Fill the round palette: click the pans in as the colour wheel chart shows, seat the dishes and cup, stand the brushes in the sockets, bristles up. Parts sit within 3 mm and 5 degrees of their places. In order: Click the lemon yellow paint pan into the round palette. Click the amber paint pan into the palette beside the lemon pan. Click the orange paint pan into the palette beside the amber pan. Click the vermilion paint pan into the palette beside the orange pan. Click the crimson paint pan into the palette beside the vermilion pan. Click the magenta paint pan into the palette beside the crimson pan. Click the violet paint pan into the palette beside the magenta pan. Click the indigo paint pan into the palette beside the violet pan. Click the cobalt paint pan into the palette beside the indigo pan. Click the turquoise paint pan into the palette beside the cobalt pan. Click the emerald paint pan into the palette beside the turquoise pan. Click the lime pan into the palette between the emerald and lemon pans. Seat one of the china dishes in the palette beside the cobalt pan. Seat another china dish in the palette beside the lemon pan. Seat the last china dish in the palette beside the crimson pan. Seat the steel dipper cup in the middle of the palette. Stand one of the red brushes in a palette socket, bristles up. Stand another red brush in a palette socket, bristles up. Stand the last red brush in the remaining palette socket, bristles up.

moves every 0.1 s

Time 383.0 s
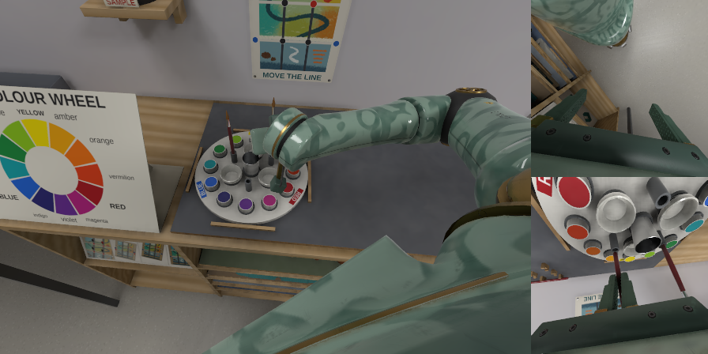C556 R505605350489569571401500484008e581569325 L422685228497600509423503436110e452606161 E470555

hold
hold
R500501500498500500500
R500497499
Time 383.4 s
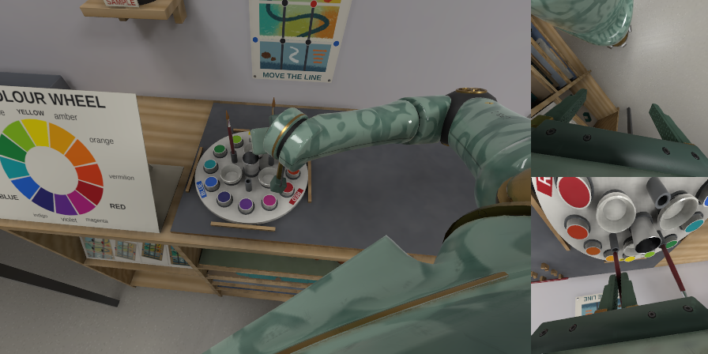C556 R505605349489570570401500484008e581569325 L422685227497600509423503436110e452606161 E470555

R500496499
hold
hold
hold
R500501497
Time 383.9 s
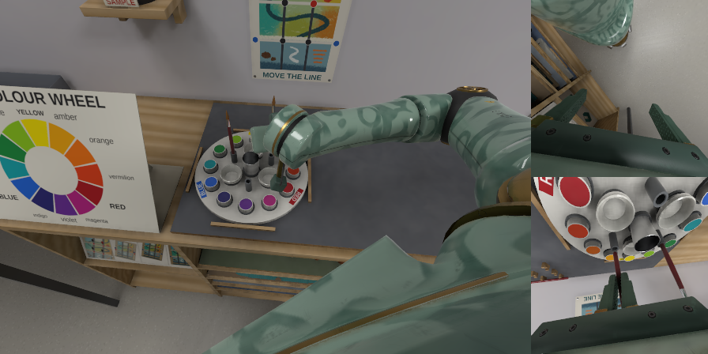C556 R505604349489570570401500484008e581569325 L422685227497600509423503436110e452606161 E470555

R501501495
R501500496
R500499498
R500501499
